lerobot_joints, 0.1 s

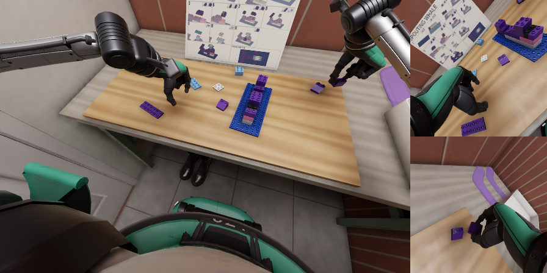R joints 71 33 -51 81 22 -110 90, 625 -289 87, 2 -1 -100, 38 -92 2, 14, tips 15 26 124, 17 67 126, 6 44 66, -10 40 58, -21 40 53. L joints 106 77 -99 135 64 -61 47, 438 192 93, -3 1 -100, -95 31 4, 32, tips 15 -14 124, 15 -79 125, 6 -44 74, -10 -40 65, -21 -39 59. Torso joints 210. Base. Camera 140 20 421, 46 16 -87, 25 -97 -4
{"right_j1.pos": 71.0, "right_j2.pos": 32.6, "right_j3.pos": -50.6, "right_j4.pos": 80.5, "right_j5.pos": 21.7, "right_j6.pos": -110.4, "right_j7.pos": 89.8, "right_grip.pos": 15, "right_thumb_x.pos": 15.0, "right_thumb_y.pos": 26.4, "right_thumb_z.pos": 124.4, "right_index_x.pos": 16.7, "right_index_y.pos": 66.9, "right_index_z.pos": 125.9, "right_middle_x.pos": 6.1, "right_middle_y.pos": 43.8, "right_middle_z.pos": 66.2, "right_ring_x.pos": -9.5, "right_ring_y.pos": 40.2, "right_ring_z.pos": 58.1, "right_little_x.pos": -21.3, "right_little_y.pos": 39.8, "right_little_z.pos": 52.9, "left_j1.pos": 105.7, "left_j2.pos": 76.7, "left_j3.pos": -99.2, "left_j4.pos": 135.1, "left_j5.pos": 63.6, "left_j6.pos": -61.3, "left_j7.pos": 47.4, "left_grip.pos": 33, "left_thumb_x.pos": 15.0, "left_thumb_y.pos": -14.4, "left_thumb_z.pos": 124.0, "left_index_x.pos": 14.8, "left_index_y.pos": -79.2, "left_index_z.pos": 125.5, "left_middle_x.pos": 6.3, "left_middle_y.pos": -43.6, "left_middle_z.pos": 74.0, "left_ring_x.pos": -9.9, "left_ring_y.pos": -39.9, "left_ring_z.pos": 65.5, "left_little_x.pos": -21.4, "left_little_y.pos": -38.7, "left_little_z.pos": 59.5, "t1.pos": 210.3, "forward.pos": 0.0, "left.pos": 0.0, "turn_left.pos": 0.0}

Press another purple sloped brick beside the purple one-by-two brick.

{"right_j1.pos": 70.0, "right_j2.pos": 36.3, "right_j3.pos": -51.3, "right_j4.pos": 88.7, "right_j5.pos": 25.4, "right_j6.pos": -108.7, "right_j7.pos": 85.6, "right_grip.pos": 0, "right_thumb_x.pos": 17.2, "right_thumb_y.pos": 49.2, "right_thumb_z.pos": 117.5, "right_index_x.pos": 19.0, "right_index_y.pos": 44.0, "right_index_z.pos": 118.4, "right_middle_x.pos": 6.1, "right_middle_y.pos": 43.8, "right_middle_z.pos": 63.8, "right_ring_x.pos": -9.6, "right_ring_y.pos": 40.7, "right_ring_z.pos": 57.0, "right_little_x.pos": -21.1, "right_little_y.pos": 40.3, "right_little_z.pos": 51.9, "left_j1.pos": 105.5, "left_j2.pos": 88.0, "left_j3.pos": -99.9, "left_j4.pos": 134.5, "left_j5.pos": 69.5, "left_j6.pos": -57.1, "left_j7.pos": 32.1, "left_grip.pos": 33, "left_thumb_x.pos": 14.9, "left_thumb_y.pos": -14.5, "left_thumb_z.pos": 124.0, "left_index_x.pos": 14.8, "left_index_y.pos": -79.7, "left_index_z.pos": 125.4, "left_middle_x.pos": 6.3, "left_middle_y.pos": -43.7, "left_middle_z.pos": 73.6, "left_ring_x.pos": -9.9, "left_ring_y.pos": -40.0, "left_ring_z.pos": 66.0, "left_little_x.pos": -21.3, "left_little_y.pos": -39.3, "left_little_z.pos": 59.2, "t1.pos": 209.6, "forward.pos": 0.0, "left.pos": 0.0, "turn_left.pos": 0.0}
